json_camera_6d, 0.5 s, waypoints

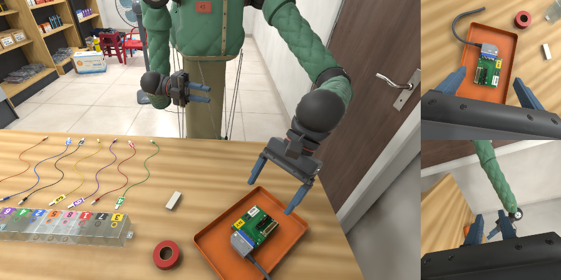R -13 -152 709, 93 25 -26, 3 -77 -64, 30. L 137 124 487, -39 87 32, -65 -50 57, 94. Camera 537, 3 -77 -64
{"right": {"position": [-0.013, -0.152, 0.709], "rotation": [0.356, -0.587, 0.727, 0.030, -0.771, -0.636], "gripper": 0.030}, "left": {"position": [0.137, 0.124, 0.487], "rotation": [-0.654, -0.017, -0.756, -0.650, -0.499, 0.574], "gripper": 0.094}}

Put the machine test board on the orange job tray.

{"done": true}
